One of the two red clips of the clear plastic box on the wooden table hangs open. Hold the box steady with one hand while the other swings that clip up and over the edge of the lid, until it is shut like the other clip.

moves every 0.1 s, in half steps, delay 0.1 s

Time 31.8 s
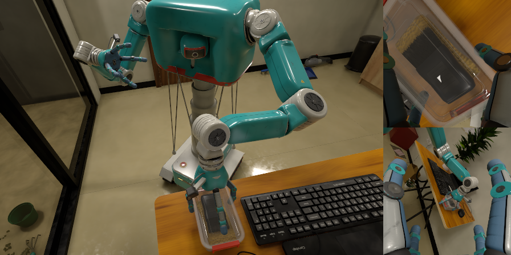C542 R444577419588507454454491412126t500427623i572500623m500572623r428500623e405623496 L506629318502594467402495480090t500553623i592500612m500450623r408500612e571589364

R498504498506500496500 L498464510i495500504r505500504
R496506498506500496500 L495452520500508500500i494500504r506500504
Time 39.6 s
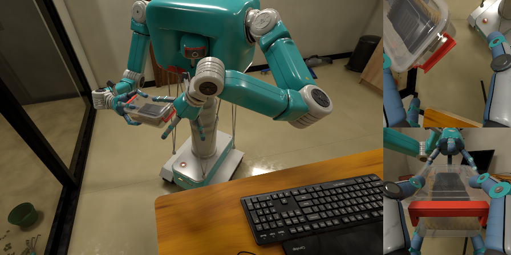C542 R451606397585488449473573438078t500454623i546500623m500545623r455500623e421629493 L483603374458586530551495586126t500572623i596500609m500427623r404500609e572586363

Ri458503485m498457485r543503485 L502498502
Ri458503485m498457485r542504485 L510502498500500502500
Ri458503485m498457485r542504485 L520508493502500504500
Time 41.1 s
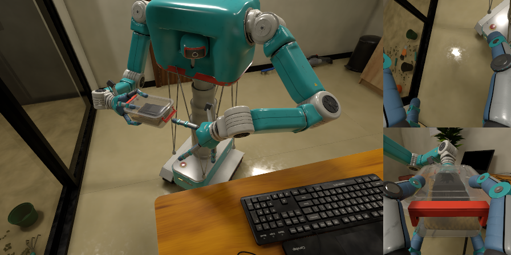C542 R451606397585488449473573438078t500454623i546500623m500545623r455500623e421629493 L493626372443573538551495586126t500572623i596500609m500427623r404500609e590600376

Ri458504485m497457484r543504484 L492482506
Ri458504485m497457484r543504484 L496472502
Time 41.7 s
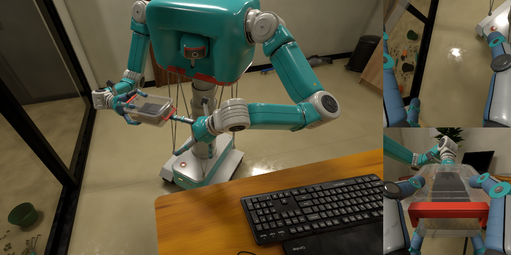C542 R451605397585488449473573438078t500454623i546500623m500545623r455500623e421629493 L492619372443573538551495586126t500572623i593500611m500427623r404500609e589597374

Ri459504486m497458485r542505485 L502480500i505500495
Ri459504486m497458485r543505485 L500484500i505500495
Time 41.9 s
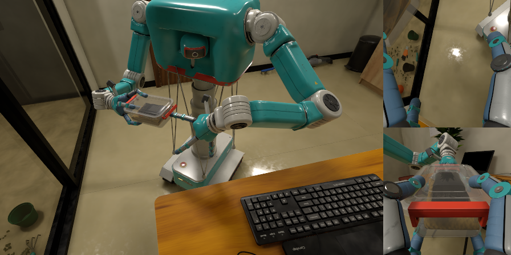C542 R451606397585488449473573438078t500454623i546500623m500545623r455500623e421629493 L492618372443573538551495586126t500572623i594500611m500427623r404500609e589597373

Ri459504486m497457485r543505484 L506488496i504500496
Ri459504486m497457485r543505484 L512486492i507500494
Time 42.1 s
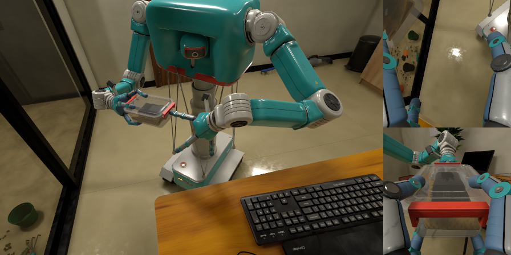C542 R451605397585488449473573438079t500454623i546500623m500545623r455500623e421629493 L492616372443573538551495586126t500572623i594500610m500427623r404500609e589596373

R502498502i459504486m497457484r543505484 L514466492500500498500
Ri459505486m497458485r542505485 L506442496498500496500i502500498
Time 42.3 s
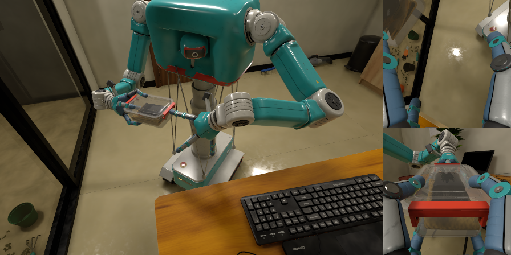C542 R451606396585488449473573438079t500454623i546500623m500545623r455500623e421629493 L493615371443573538551495586126t500572623i596500609m500427623r404500609e590595373

Ri459505486m497458485r542505485 L478430511496502494500i498500502
Rt500524495i459505486m497458485r543505485 L449434528496502494500
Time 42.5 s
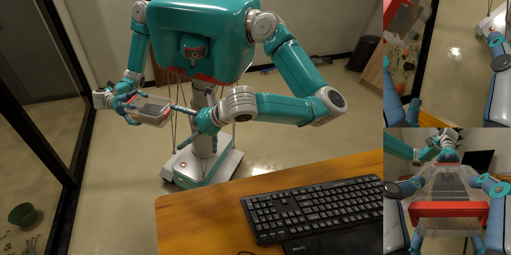C542 R451606397585488449473573438079t500454623i546500623m500545623r455500623e421629493 L494609370444574537551495586126t500572623i599500605m500427623r404500609e590592371

Ri459505486m497458485r543505484 L427446542496500494500
Ri459505486m497458485r543505484 L418458549496500494500e405490471
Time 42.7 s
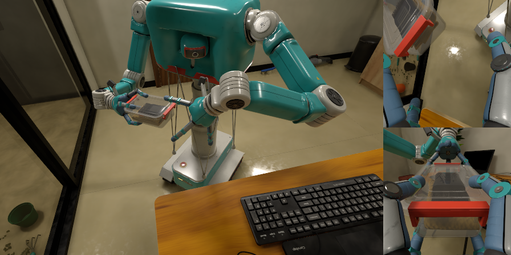C542 R451606397585488449473573438079t500454623i546500623m500545623r455500623e421629493 L489602373446576536551495586126t500572623i598500607m500427623r404500609e583589367

Ri459505486m497457485r543505484 L418470549
Ri459505486m497457485r543505484 L422480547498500498500
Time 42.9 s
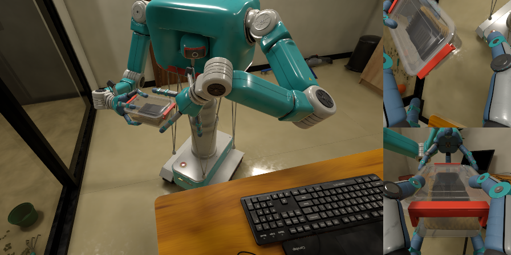C542 R451606397585488449473573438079t500454623i546500623m500545623r455500623e421629493 L480598378448578535551495586126t500572623i597500608m500427623r404500609e573587364

Ri459505486m497458485r543505484 L435492540
Ri459505486m497458485r543505484 L445502534
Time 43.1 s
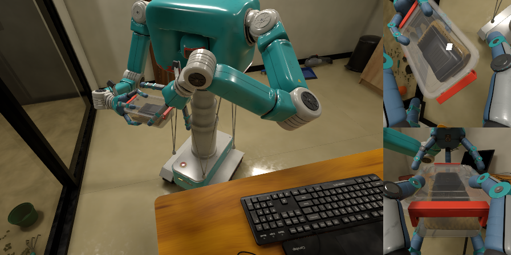C542 R451606397585488449473573438079t500454623i546500623m500545623r455500623e421629493 L471596383449578535551495586126t500572623i596500608m500427623r404500609e563587362

Ri459505486m497458485r543505484 L459504527500500500500
Ri459505486m497457485r542505484 L473500519
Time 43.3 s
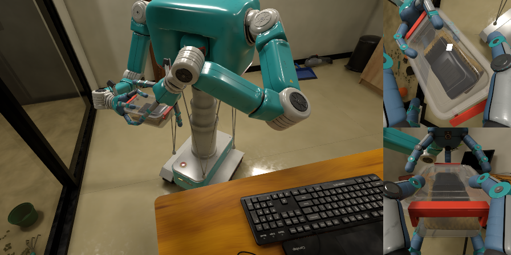C542 R451606397585488449473573438079t500454623i546500623m500545623r455500623e421629493 L465596386449579535551495586126t500572623i596500608m500427623r404500609e557587362

Ri460505486m497457485r542505484 L480500513
Ri460505486m497458485r543505484 L479500515
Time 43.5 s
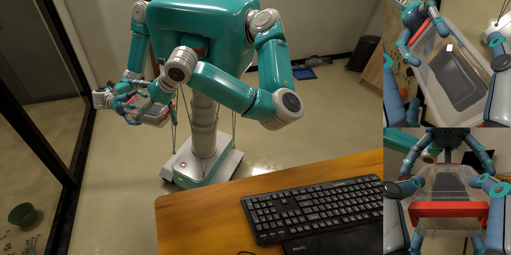C542 R451606397585488449473573438079t500454623i546500623m500545623r455500623e421629493 L462597388449579534551495586126t500572623i596500608m500427623r403500608e554587362

Ri460505486m496458485r542505485 L477502517
Ri460505486m496458485r542506485 L477502517r502500502
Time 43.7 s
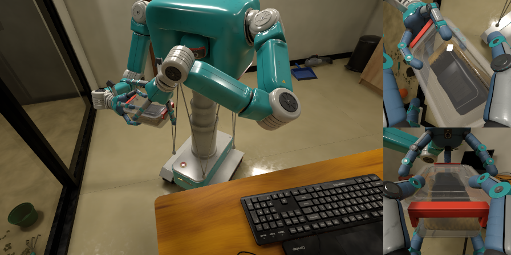C542 R450606397585489449473573438079t500454623i546500623m500545623r455500623e420629493 L460597389449579534551495586126t500572623i596500608m500427623r401500606e552586363

Ri460505486m496458485r542506485 L479502515r502500503
Rt500526494i458500485 L481502517r503500503
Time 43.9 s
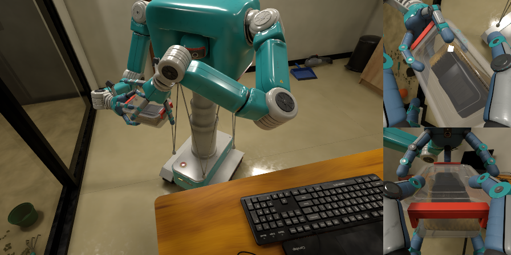C542 R449606397585488449473574438078t500454623i546500623m500545623r455500623e420629493 L458597390450579534551496586126t500572623i596500608m500427623r400500605e550586363

Lr505500505
Lr508500509
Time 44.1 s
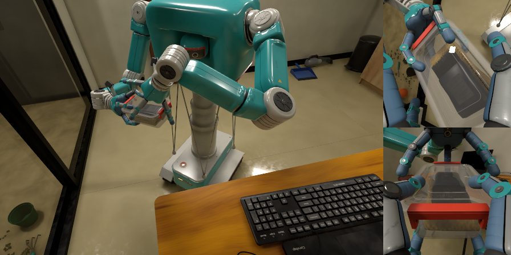C542 R449606397585488448473574438078t500454622i546500622m500546623r455500623e420630494 L457597390450580534550496586126t500572623i596500608m500427623r396500600e549586363

L490502514r510500510
Lr511500511
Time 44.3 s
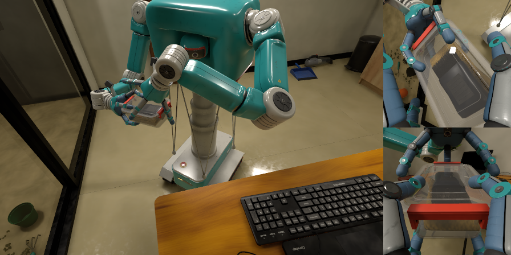C542 R449606398585488448473574438078t500454622i545500622m500546623r455500623e420630494 L457597390450580533550496586126t500572623i596500608m500427623r397500601e549586363

Lt500496500m500505500
L496502510t500495500r504500504
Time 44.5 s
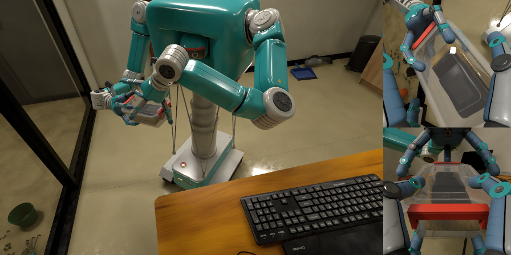C542 R449606398585488448473574438078t500454622i545500622m500546623r455500623e420630494 L457597390450580533550496586126t500572623i596500608m500427623r400500605e549586363

L502500506t500495500m500505500
L514498498t500498501m500504501
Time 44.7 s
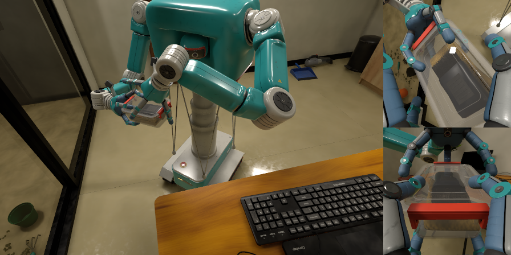C542 R449606397585488449473574438078t500454622i545500622m500546623r455500623e420630494 L458597390450580534551496586123t500568623i596500608m500432623r400500605e549586363

L524498493t500488503i498500502m500519504r505500505
L528500487498500494500t500476502i495500504m500536502r506500506
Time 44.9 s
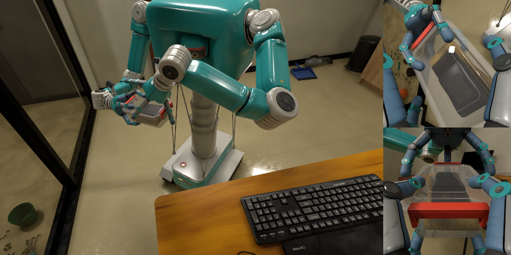C542 R450606397585488449473573438078t500454622i545500622m500546623r455500623e420630493 L460597390449579534551495586120t500567624i596500608m500434624r401500606e551586363

L528502487493502484500t500470501i495500504m500544498r505500504
L522506493487502472500t500479500i495500504m500532498r505500504
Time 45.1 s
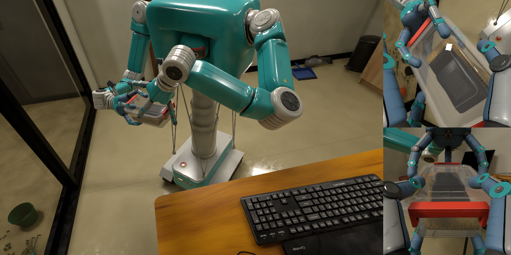C542 R452606396585488449473573438078t500454622i546500623m500546623r455500623e421629493 L462597388452581533551495586102t500559626i594500611m500443626r404500609e553586362

L518512495485502463500t500488500i495500504m500520500r505500504
L514516496483502459500t500497499i495500504m500507500r505500504
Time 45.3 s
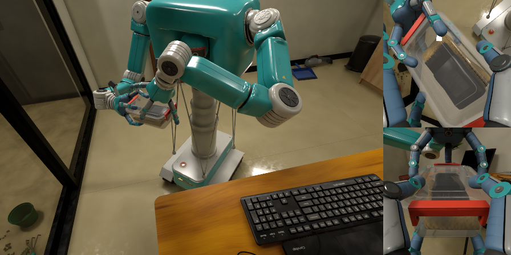C542 R453606396586490449473574438078t500454623i545500623m500546623r455500623e421629492 L464598388461587529551494586101t500558626i591500613m500443626r408500611e551582361

L514518496483502459500t500504499i494500504m500497499r505500504
L512512498487502470500t500507499m500492498r506500504
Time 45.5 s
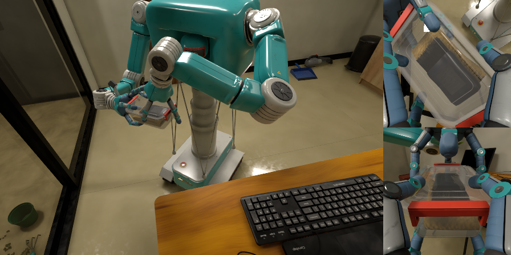C542 R452606396586490449472574438078t500454622i546500623m500545623r455500623e421629492 L465600387474594524550492586101t500558625i588500615m500444626r410500614e546578360

L506506500491502480500t500507499i500500499r503500502
Lt500503499i504500497m500497499r499500499
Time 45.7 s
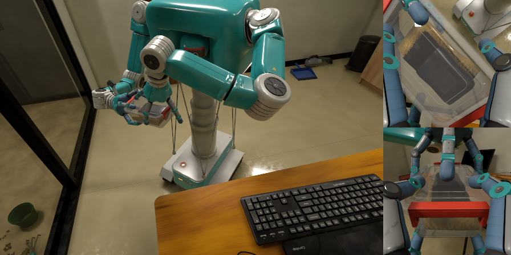C542 R451606397585489449472573438078t500454622i546500623m500545623r455500623e420629492 L466601387484597520550490586110t500563624i585500617m500439625r413500616e542574360

L502498502t500502499i511500492m500496499r490500492
Li509500494
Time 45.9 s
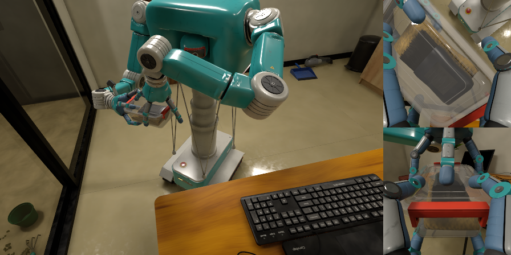C542 R451606397585489449473573438078t500454622i546500623m500545623r455500623e420629493 L466602387487597519550490586114t500565624i587500615m500437624r413500616e540573361

Li507500494
hold
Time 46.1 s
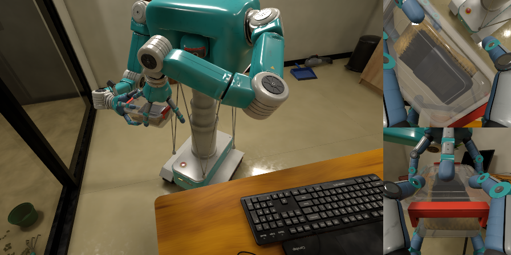C542 R451606397585489449473573438078t500454622i546500623m500545623r455500623e421629493 L467602387487597519550490586117t500565623i594500611m500435624r406500610e540573361

Lt500498500m500500499
Lt500488500m500509500
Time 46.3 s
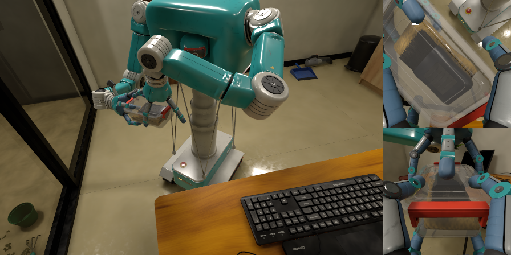C542 R451606397585488449473573438078t500454622i546500623m500545623r455500623e421629493 L467602387486597519550490586118t500566623i595500609m500434624r404500609e540573361

Lt500487500m500511500
Lm500512500
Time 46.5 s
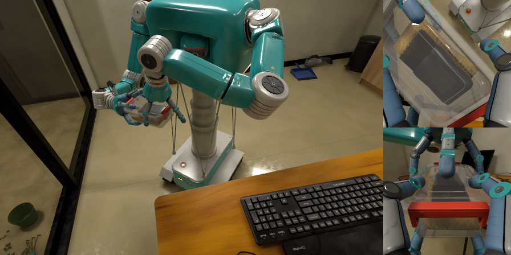C542 R451606397585488449473573438078t500454622i546500623m500545623r455500623e421629493 L467601387486597519550490586107t500559623i596500608m500439623r404500609e540573361

Lt500495500m500511500
Lt500497500m500498500
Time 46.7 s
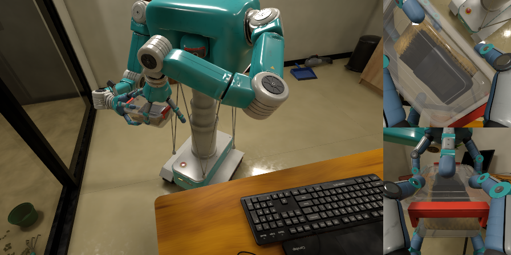C542 R451606397585488449473573438078t500454622i546500623m500545623r455500623e421629493 L467601387486597519550490586094t500553623i596500608m500446623r404500609e540573361

Lt500500501i499500501m500511501r501500501
Lt500486501i498500502m500528498r503500503
Lt500474498i496500504m500546490r505500504
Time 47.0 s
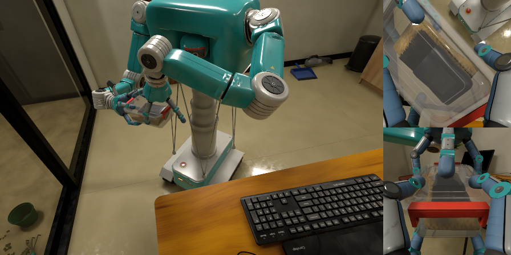C542 R451606397585488449473573438078t500454622i546500623m500545623r455500623e421629493 L467602387486597519550490586096t500555624i596500608m500446623r404500609e540573361

Lt500471497i495500504r505500504
Lt500467494i495500504m500545487r505500504
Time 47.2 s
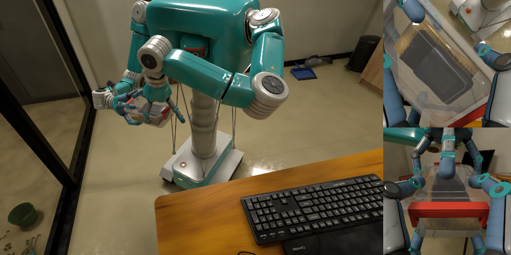C542 R451606397585488449473574438078t500454622i546500623m500545623r455500623e421629493 L467602387486597519550490586090t500552624i593500611m500449623r408500612e540573361

Lt500470494i495500504r505500504
Li495500504m500546487r506500504
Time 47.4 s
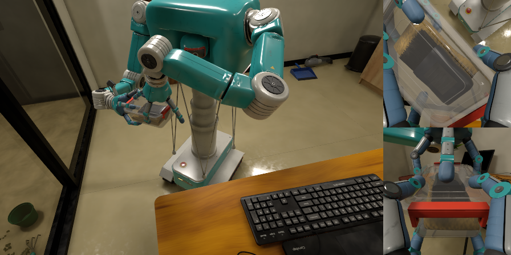C542 R451606397585488449473574438078t500454622i546500623m500545623r455500623e421629493 L467602387486597519550491586089t500550623i590500613m500448623r410500614e540573361

Lt500472495i494500504m500547487r506500504
Rt500524496i461500488m500461488r539500488 Li494500504r506500504
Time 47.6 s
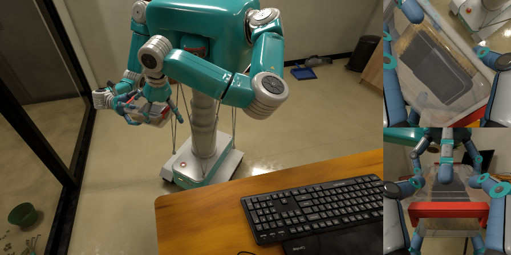C542 R451606396585488449473574438078t500454622i546500623m500545623r455500623e421629493 L467602387486597518550491586089t500550622i588500615m500448622r413500616e540573361

R500498502t500511499i481500497m500481497r519500497 Li494500504r506500503
Rt500499500i500500501m500500501r500500501 L502496500i494500503r506500503
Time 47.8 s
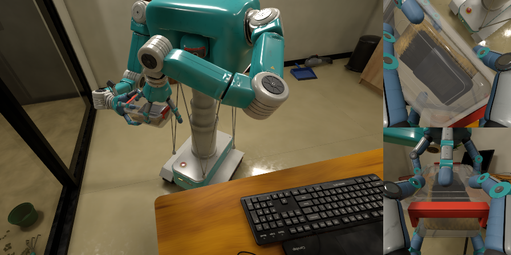C542 R451606397585488449473574438079t500454623i546500623m500546623r455500623e421629493 L467602387486597518550491586089t500551622i585500617m500448622r416500618e541573361

R498498504t500498500i501500500m500502500r498500500 L504496500
Rt500498500i502500500m500502500r498500500 Lr505500503
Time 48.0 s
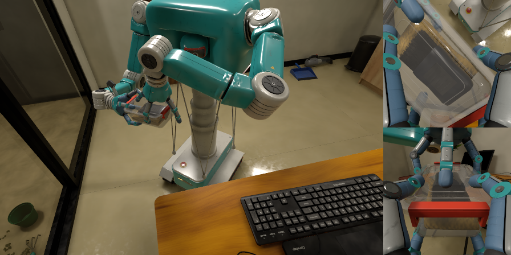C542 R451606397585488449473574438082t500452623i547500623m500547623r453500624e421629493 L467602387486597518550491586089t500551622i581500619m500448622r420500620e541573361

R498498504t500497500i503500500m500503500r497500500 L504496498i496500502r504500502
R496498504t500491500i509500500m500508500r491500500 L506496498i495500503
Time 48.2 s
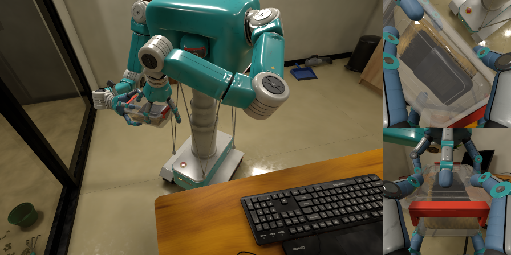C542 R451606397585488449473574438085t500451623i549500623m500549623r452500623e421629493 L467602387486597519550491586089t500551622i580500619m500448622r422500621e541573361

R490498508t500488500i513500500m500512500r487500500 L508496496
R484500511t500492500i509500500m500512499r491500499 L510494496
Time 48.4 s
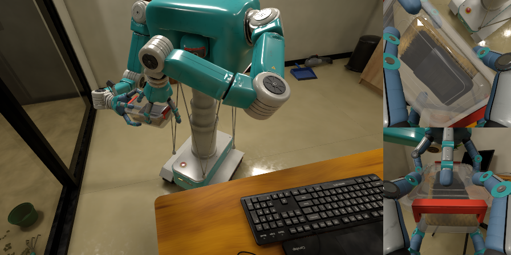C542 R450606397585488449473573438094t500446623i553500623m500553624r447500624e420629493 L468602386486597519550490586088t500549622i579500620m500448622r424500622e541573360

R469502521t500497500i504500500m500505499r496500499 L522494489500496500500i498500501
R453504528t500501500m500500499 L537494477500492500500
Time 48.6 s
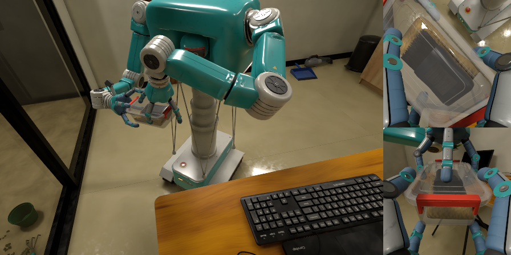C542 R448606398585488449473573438107t500440623i559500623m500561623r441500623e420629494 L469601386486597519550490586086t500549622i578500621m500449622r425500622e542573360

R445504534i499500500m500498500 L545498466498478500500
R441504536 L550502456498462502500
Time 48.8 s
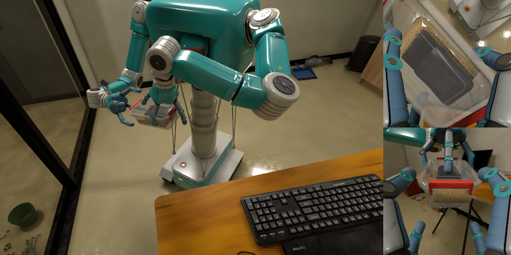C542 R442607402585488449473573438106t500441623i559500623m500560623r441500623e418629496 L473601382486597518546491588086t500548622i578500621m500449622r425500622e546573359

R453504530 L546508454498452502500
R471502519 L538510455498448502500
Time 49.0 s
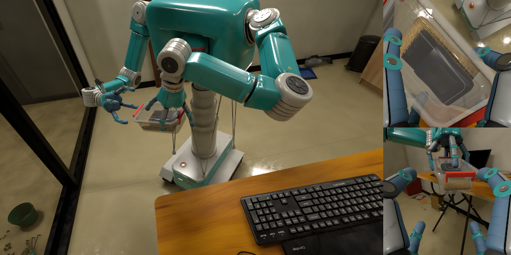C542 R436608406585488449473573438105t500441623i559500623m500559623r441500623e415629499 L478602377482597514531492595086t500549622i578500621m500449622r425500622e554574358

R486498510 L531508457496448502500
R494498506 L531510459496446502500
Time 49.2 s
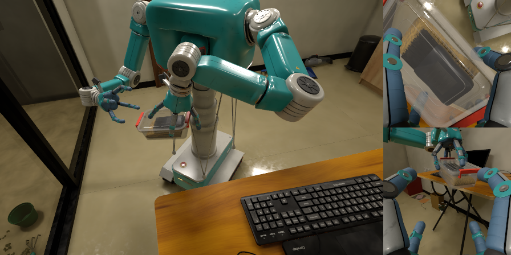C542 R433608407585488449473573438105t500441623i559500623m500559623r441500623e413629501 L482603372479597509511493599086t500549622i578500621m500449622r425500622e560574358

R500498502 L531510459498448502500
L529510459498448502500
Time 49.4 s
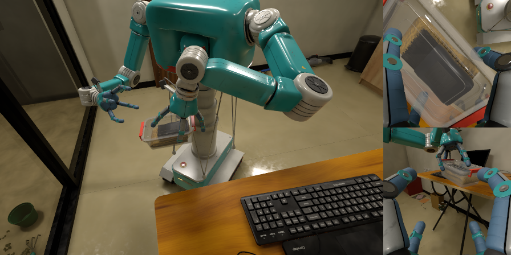C542 R433608408585488449473573438105t500441623i559500623m500559623r441500623e413629501 L486605366477597502487494599086t500549622i578500621m500449622r425500622e568574359

L527510457496448502500
L527510457496446502500
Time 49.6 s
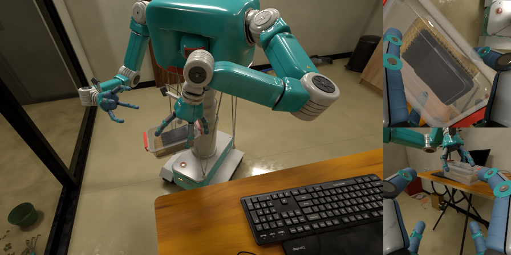C542 R433608407585488449473573438105t500441623i559500623m500559623r441500623e413629501 L488606362476597498472495596086t500549622i578500621m500449622r425500622e570575359

L527510457496446502500e526510507
L525510457496448502500
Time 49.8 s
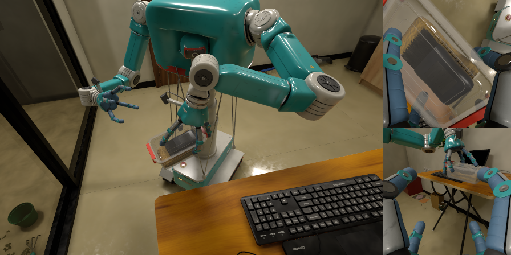C542 R433608407585488449473573438105t500441623i559500623m500559623r441500623e413629501 L491608357476597492453496588086t500549622i578500621m500449622r425500622e573575359

L524510455498448502500
L524510453498446502500
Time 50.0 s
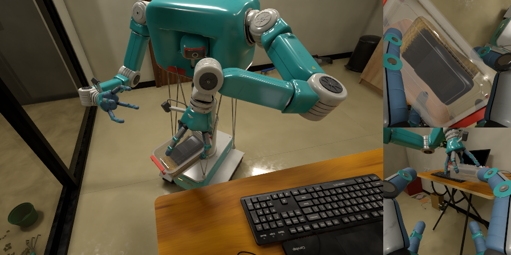C542 R433608407585488449473573438105t500441623i559500623m500559623r441500623e413629501 L494609352478596486437497577086t500549622i578500621m500449622r425500622e575576360

L522510453496448502500
L520510451496448502500
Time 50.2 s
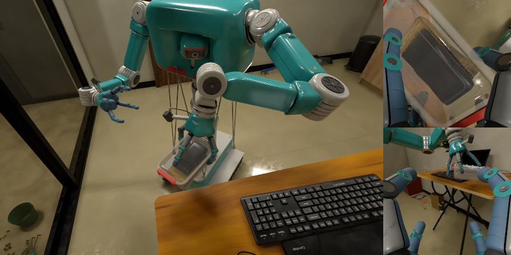C542 R433608407585488449473573438105t500441623i559500623m500559623r441500623e413629501 L496611347480596481423496563086t500549622i578500621m500449622r425500622e577576360

L520510451496448502500
L518510453496448502500
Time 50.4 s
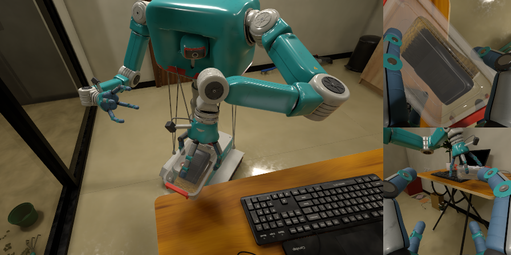C542 R433608407585488449473573438105t500441623i559500623m500559623r441500623e413629501 L498612341484596476412496547086t500549622i578500621m500449622r425500622e578577361

L518510453496448502500
L518510451498446502500
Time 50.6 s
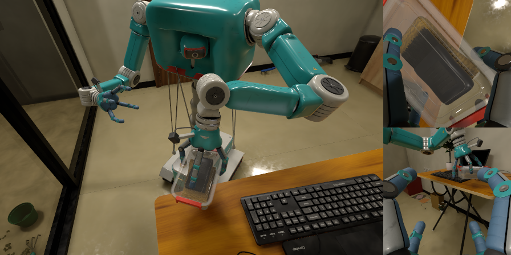C542 R433608407585488449473573438105t500441623i559500623m500559623r441500623e413629501 L500614336488595472404496529086t500549622i578500621m500449622r425500622e577577361

L516512449498446502500
L516514449496448502500
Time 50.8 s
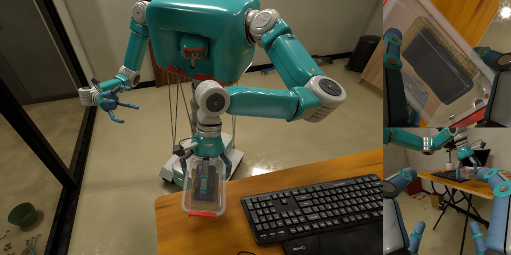C542 R433608407585488449473573438105t500441623i559500623m500559623r441500623e413629501 L502615330493595470400496508086t500549622i578500621m500449622r425500622e576578361

L516526453496458500500
L513542460498472500500
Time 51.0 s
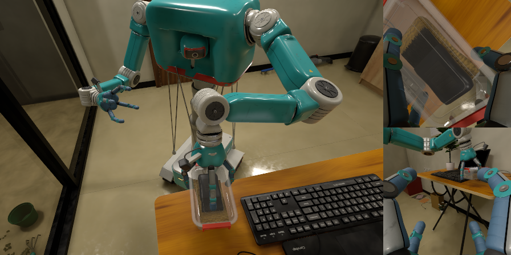C542 R433608407585488449473573438105t500441623i559500623m500559623r441500623e413629501 L504617324499595468401495490086t500549622i578500621m500449622r425500622e574579361

L509550472498486500500
L505546484498494500500
